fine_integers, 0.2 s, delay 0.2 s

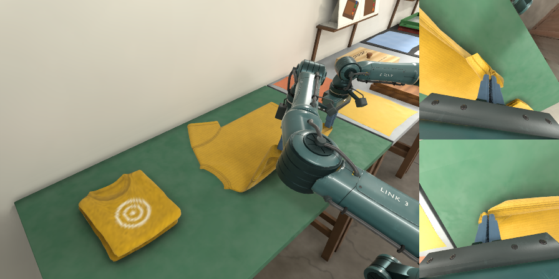R 541 -204 62, 3 -1 -100, -1 100 -1, 3. L 523 100 136, 6 21 -98, -51 85 16, 4. Base. Camera 181 649 638, 61 -50 -62, -65 -76 -1
54135,-20373,6182,-101,31146,-141,251,52304,10041,13642,-7867,29129,2908,359,0,0,0

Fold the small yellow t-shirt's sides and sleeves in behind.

55199,-20398,6571,-110,31803,-137,316,54857,10071,14700,-7901,29600,3127,376,-1,0,0
